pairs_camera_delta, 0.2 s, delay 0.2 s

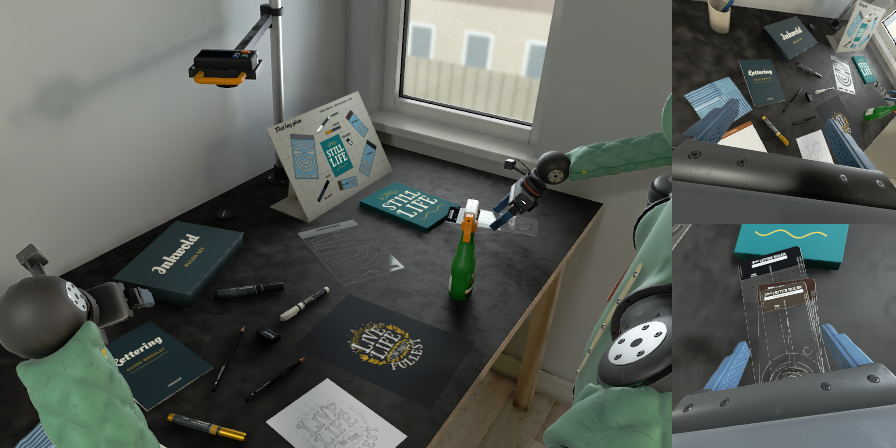R 450 -20 1700, -57 61 56, 31 -47 83, 93. L -321 128 846, -5 14 99, 93 -36 10, 110. Base. Camera 882, 1 -87 -50

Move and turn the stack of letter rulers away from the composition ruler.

R: position x=+12 y=-22 z=+23 rotation rx=-0.2 ry=+15.0 rz=+8.5 grip=-3 | L: position x=+0 y=+0 z=+0 rotation rx=+0.1 ry=+0.0 rz=+0.1 | base forward=+0 left=+0 turn_left=+0.0
